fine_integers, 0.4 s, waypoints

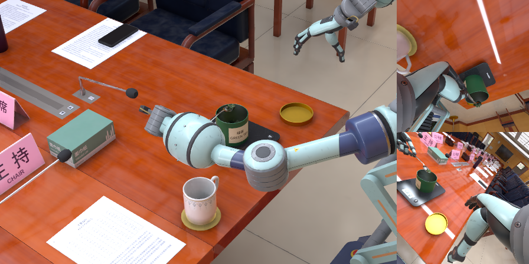R 465 -73 965, -1 0 -100, 97 26 -1, 96, tips 15 -21 117, 21 115 119, 4 116 120, -13 115 117. L 594 315 897, 2 -99 -13, 16 -13 98, 0, tips 16 -41 123, 17 -53 125, 7 -45 63, -10 -44 56. Camera -331 1417 2041, 51 -59 -63, -78 -62 -5
46521,-7276,96505,-19123,-24866,154,9600,1528,-2139,11741,2118,11514,11864,364,11558,11973,-1297,11538,11656,59437,31546,89682,16970,1535,-1032,0,1641,-4081,12346,1738,-5258,12480,653,-4539,6295,-1021,-4351,5573

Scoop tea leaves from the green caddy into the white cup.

46496,-7317,96517,-19124,-24864,149,9600,1503,-2223,11753,2112,11553,11876,368,11560,11969,-1290,11462,11719,59460,31572,89675,16978,1545,-1029,26,1841,-5881,11546,1968,-3448,11648,651,-4544,6294,-1020,-4357,5575
